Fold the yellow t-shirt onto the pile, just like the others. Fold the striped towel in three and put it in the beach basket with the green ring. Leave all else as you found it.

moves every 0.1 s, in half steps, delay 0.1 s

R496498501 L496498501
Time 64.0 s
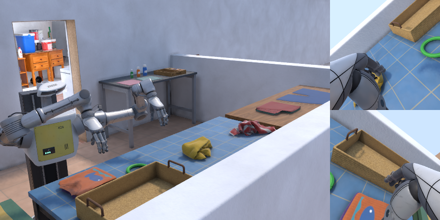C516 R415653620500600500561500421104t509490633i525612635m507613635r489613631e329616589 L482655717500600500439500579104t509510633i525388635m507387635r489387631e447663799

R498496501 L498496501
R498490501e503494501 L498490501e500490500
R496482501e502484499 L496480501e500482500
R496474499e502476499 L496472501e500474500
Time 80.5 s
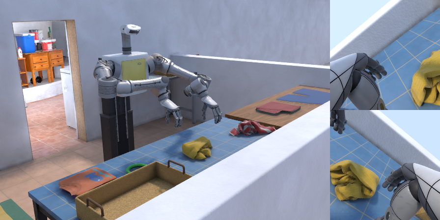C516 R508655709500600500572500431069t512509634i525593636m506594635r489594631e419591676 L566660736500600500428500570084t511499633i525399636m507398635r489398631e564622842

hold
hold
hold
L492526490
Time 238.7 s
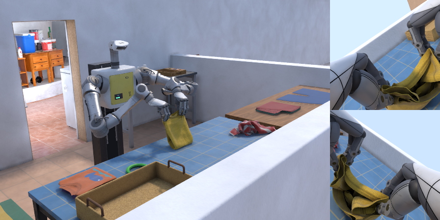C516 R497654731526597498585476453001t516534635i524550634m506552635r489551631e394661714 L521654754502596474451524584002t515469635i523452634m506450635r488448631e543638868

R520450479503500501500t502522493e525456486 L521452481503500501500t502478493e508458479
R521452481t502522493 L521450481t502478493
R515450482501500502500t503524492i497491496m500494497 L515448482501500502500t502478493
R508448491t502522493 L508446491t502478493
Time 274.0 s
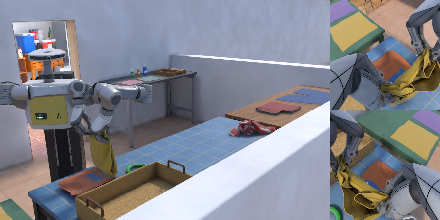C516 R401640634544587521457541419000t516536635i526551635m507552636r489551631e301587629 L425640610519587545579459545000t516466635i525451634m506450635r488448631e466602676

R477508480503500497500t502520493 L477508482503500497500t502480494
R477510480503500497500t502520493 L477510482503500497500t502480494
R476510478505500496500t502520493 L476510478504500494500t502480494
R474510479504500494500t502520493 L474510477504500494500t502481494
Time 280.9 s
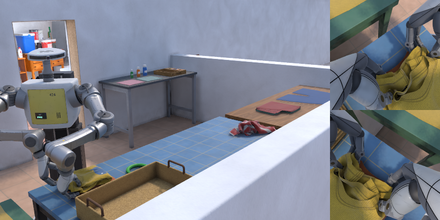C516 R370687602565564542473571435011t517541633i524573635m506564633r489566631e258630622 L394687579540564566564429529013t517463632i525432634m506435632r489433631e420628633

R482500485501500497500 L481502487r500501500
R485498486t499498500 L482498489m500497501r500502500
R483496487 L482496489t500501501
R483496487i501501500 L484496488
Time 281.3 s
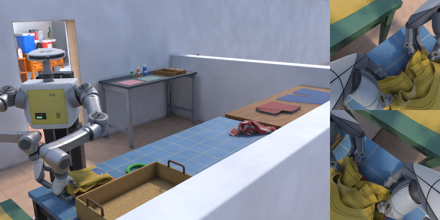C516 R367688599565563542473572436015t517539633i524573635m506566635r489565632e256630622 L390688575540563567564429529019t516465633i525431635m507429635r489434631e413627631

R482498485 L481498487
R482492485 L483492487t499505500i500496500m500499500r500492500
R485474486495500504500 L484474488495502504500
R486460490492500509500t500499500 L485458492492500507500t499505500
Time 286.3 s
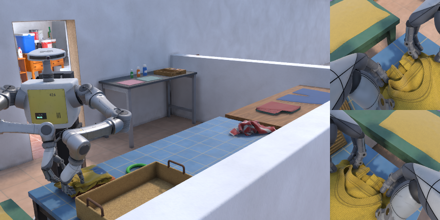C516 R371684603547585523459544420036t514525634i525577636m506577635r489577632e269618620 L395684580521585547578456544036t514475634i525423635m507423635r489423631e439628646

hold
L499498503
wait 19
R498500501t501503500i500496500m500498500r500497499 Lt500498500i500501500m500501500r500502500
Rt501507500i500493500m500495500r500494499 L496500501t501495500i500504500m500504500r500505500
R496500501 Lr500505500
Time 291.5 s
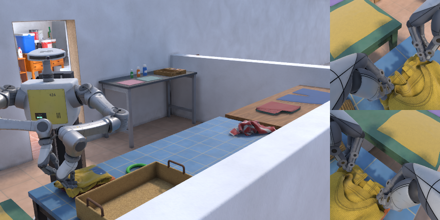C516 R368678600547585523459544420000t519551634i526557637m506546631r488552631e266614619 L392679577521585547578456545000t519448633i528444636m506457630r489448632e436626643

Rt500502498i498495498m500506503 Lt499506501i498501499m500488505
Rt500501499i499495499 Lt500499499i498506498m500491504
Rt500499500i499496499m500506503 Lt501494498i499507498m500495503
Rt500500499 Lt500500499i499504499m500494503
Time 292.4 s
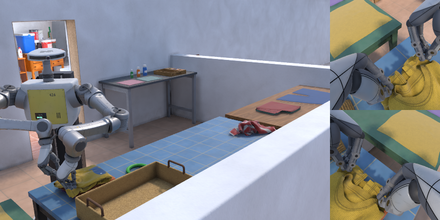C516 R368678600547585523459544420000t518548632i526557636m506549633r488555631e266614619 L392679577521585547578456544000t518452633i526443636m506451632r489445632e436626643

R506498506492500507500t496476501i502519501m500525503r500517501 L501494510492500507500t496525500i501481501m500473504r500479501
R506496506492502507500t496477500i500519500m500517500r500519500 L499494511492500509500t496523500i500481501m500482501r500483500
R504496507492502509500t498486500i499513499m500515500 L499494511492500509500t498514500i499486499m500485500r500491499
R504498505492500509500i498506499r500507499 L499494511492500507500i498494498r500494499
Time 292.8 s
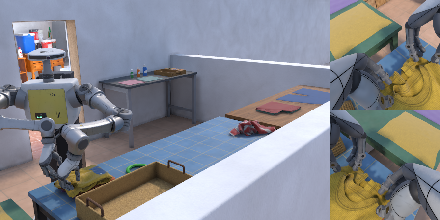C516 R369678601543588519457538418030t515527634i528574637m506572636r488572632e270613619 L392679578517589543580462547030t515473634i527426637m506427637r489427632e440627646

R504498505492500507500t500499500 L499494511492500507500t500501500
R506498506490500508500 L501496510492500509500i499500499
R506496506490500509500t500501500i499499500m501500500 L499496511492502509500e516502516
R506496506492500509500i499499499 L499494511490500508500t500499500m501500499
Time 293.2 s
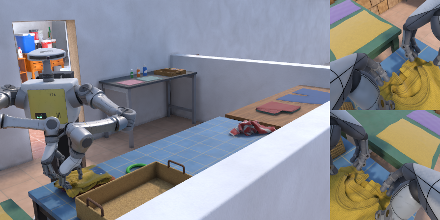C516 R370679601537592513454530416042t514522634i526580636m506579636r488579631e275611620 L392678580512592537582469549042t514478634i525421635m506421636r489421631e445628650

R504498507492500507500 L499496511492500507500
R504498507492500507500 L501496510492500509500
R504498505494500506500 L501496508494500506500
R501498504
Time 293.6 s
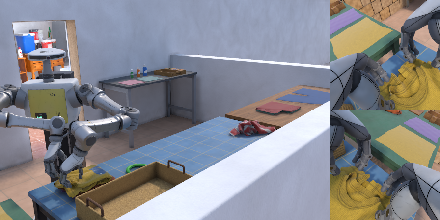C516 R372678602531595507453522415040t514522634i525579635m507579636r488579631e280609620 L392678581507595531584478550041t514478634i525421635m507421635r489421631e449628655

hold
hold
hold
R499508503 L499506503
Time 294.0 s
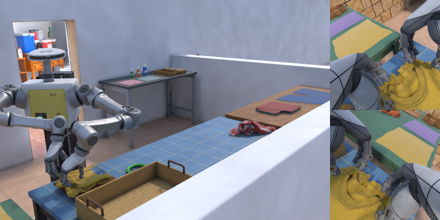C516 R372678602530595506452520414041t514522634i525579635m507579636r488579631e282609621 L392678582506595530584479550040t514477634i525421635m507421635r489421631e450629656

R499518504e506508500 L499514504
R499522504 L499518504e495510497
R501518504 L499518504
R499518504 L499516503500500500500
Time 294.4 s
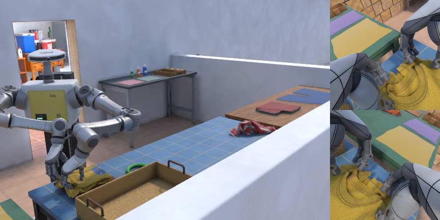C516 R372682603530595506452521414041t514522634i525579635m507579636r488579631e282610621 L392681582506595530584479550040t514477634i525421635m507421635r489421631e450630656

R498524507 L499520504
R501520502 L499516503501500502500
R501520504 L499516504r500501500
R499512504 L499510504t500495500i499503500m500501500r500504500
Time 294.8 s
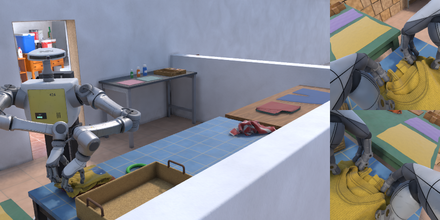C516 R373686603530595506452520414040t514522634i525579635m507579635r488579631e283612621 L393685582505595530584479550040t514477634i525421635m507421635r489421631e450632657

Rm500501501 Lt501490499i499506499m500502500r500505500
Rt500501500 Lt501488498i499507499m500503500
Lt500493499m500503500r500504500
Rm499502502 Lt499499500i500502500r500504500
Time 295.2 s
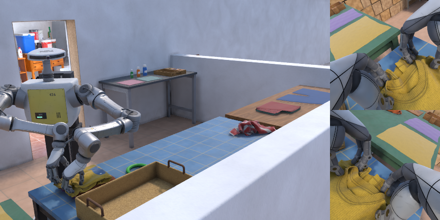C516 R373687603530595505452520414040t514522634i525579635m507578634r488579631e284613621 L393686583505595530584480550029t515469633i524426635m507423635r489425631e450633657

R499508504 Lm500502500
Lt499502500r500503500
Rr501501501 Lt499502500i501499500
Rm500503503 Lt499502501
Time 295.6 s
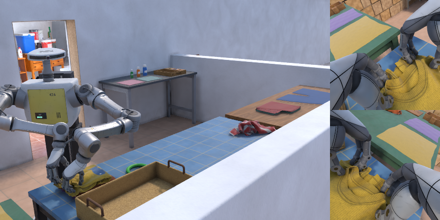C516 R373687603530595505452519414039t514523634i525579635m506578634r489579631e284613621 L393686583505595531584480550027t515469633i524428635m507425635r489430631e450633657

Ri501500501 Lt499502501i500499501
hold
Rr500501500 Lr500501500
Rm499504503 Lm500501500
Ri499500499
Rr499501500 Lr500501500
hold
Rm500505502
R499510504503500497500
hold
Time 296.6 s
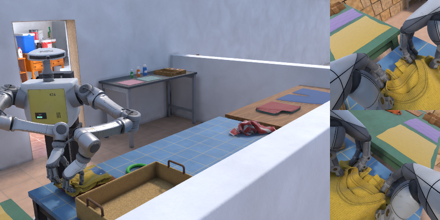C516 R373687603529595505452519414039t514523634i525578635m506577635r488579631e284613621 L393686583505595531584480550029t515471634i524427636m507426635r489432631e450633657

Rm500506503
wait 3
Rt500503500i500499500m500500501r500498500 Lt500495499i500503499m500502500
Rt501505500i500496500m500496501r500495500 L498498501t501483496i499510498m500505499
L497500499t503471490i499516495m500509498
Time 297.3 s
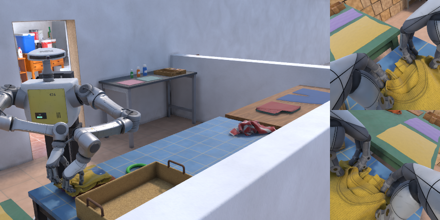C516 R373687603530595505452520414037t514524634i525578635m506577635r488578631e283613621 L393686583505595531584480550025t515469634i524429635m507427635r489432631e450633657

Rt501504500i500496500m500496501r500495500 Lt503468486i498519494m499511497r500502500
Rt501504500i500496500m500496501r500495500 Lt502476489i499514495m499509497r500503500
R500508506t501504500i500496500m500496501r500495500 Lt501480491i498514495m500507498r500504500
Rt501504500i500496500r500495500 Lt501481491i498516494m500505499r500504500
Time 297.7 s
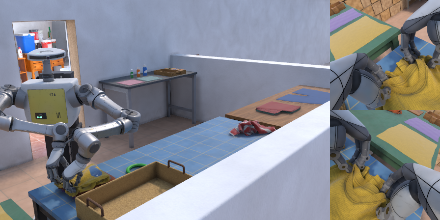C516 R373687603530595505452520414028t515528634i525573635m507572634r488572631e283613621 L393686582505595531584480550000t519451629i524436634m506437632r489434631e450633657

Rt501504500i500496500m500497501r500495500 L499498503t501480490i498518493m500506498r500504500
Rt501505500i500496500m500497501r500495500 Lt501480490i498519493m500507498r500503500
Rt501505500i500496500m500497501r500495500 Lt502479490i498520493r500503500
Rt501505500i500496500m500496501r500495500 Lt502478489i497520492m500508498
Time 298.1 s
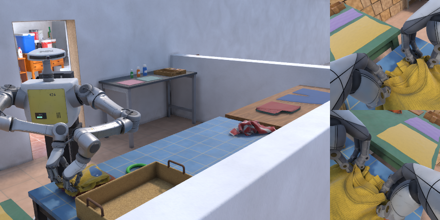C516 R373687603530595506452520414020t515532635i525568635m507568635r488566631e283613621 L393686582505595531584480550000t519450630i524436635m506438633r489438631e450633657

Rt501506500i500495500r500495500 Lt502477488i497521491r500503500
Rt501506500i500495500m500499501r500495500 Lt502477488m500509497
Rt501507500i500495500m500502501r500494500 Lt502477487i498522491r500502500
Rt501508499i500494499r500494500 Lt502476487
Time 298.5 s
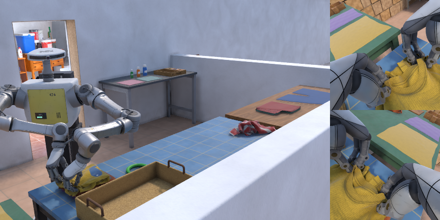C516 R373687603530595506452520414013t516535635i525563636m507566635r489560632e283613621 L393686582505595531584480550000t519450630i524436635m507439634r489441632e450633657

Ri500494500r500494500 Lt502476487m499509496r500501500
Rt501503499i500494500r500493499 Lt502476487r500502500
Ri500493500 Lt502475488i491517493m499510496
Ri499491498r500496499 Lt502476488
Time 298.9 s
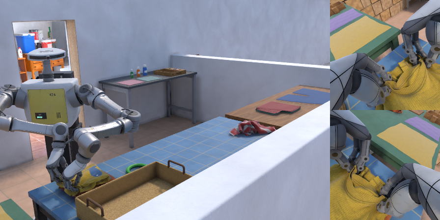C516 R373687603531595506452521414010t516537635i526560637m507566635r488554632e283613621 L393686582505595531584480550000t519449630i530441634m506440634r489443632e450633657

Rt502514496i498492497m500499500r500502499 Lt502476487i492519492r500501500
Rt503528489i496486493m499495498 Lt502476486i496524489m500511495r500502500
Rt505540481i495480489m499491496 Lt502476486i497525489
Rt505540480i495477488 Lt502476487
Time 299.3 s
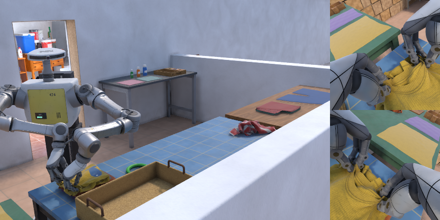C516 R373687603531595506452521415005t517540634i525558636m506565634r488555631e283613621 L393686582505595531584480550000t519448630i521436636m506441635r489445632e450633657

R497504503t505538481i495477489m500492497 L496498501t502475486
R496504501t505538481 Lt502475486
Rt505538481 L496500501t502475486
R496504501t505538481i494476489m499491497r500499500 Lt502475486
Rt505538481 L497500499t502475486
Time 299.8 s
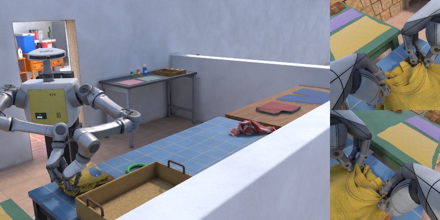C516 R373688603531595506452521415004t517541634i526558636m507564634r488556631e283614621 L392686582505595531584480550000t519448630i523436636m506441635r489446632e450633657

R496504499t505538481 L497500499t502475486
Rt505538480i495475488 L496500499t502475486
Rt505538480m500491496r500499500 Lt502475486
R494506500t505538480 L496500501t502475486
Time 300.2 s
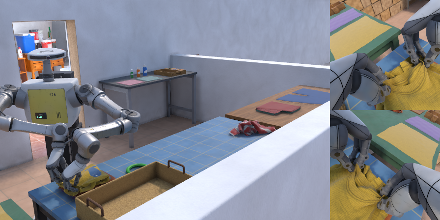C516 R373687603531595506453521414003t517541634i525558637m506563634r488555631e283614621 L392687582505595531584480550000t519448630i523436636m506441635r489446632e449633656

Rt505538480 L496500501t502475486
Rt505538480 L496500499t502475486
R496504499t505538480 Lt502475486
R495506497t505538480 L496500499t502475486
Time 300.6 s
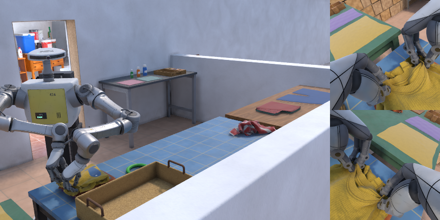C516 R373688603531595506453521414003t517541634i525558637m507563634r488555631e282614621 L392687582505595531584480550000t519448630i523436636m506441635r489446632e449633656

Rt505538480 Lt502475486
Rt505538480 Lt502475486
Rt505538480 Lt502475486
Rt505538480 Lt502475486
R494504500t505538480 Lt502475486
Rt505538480 Lt502475486
Rt505538480 Lt502475486
R494498500t505538480 L496492501t502475486
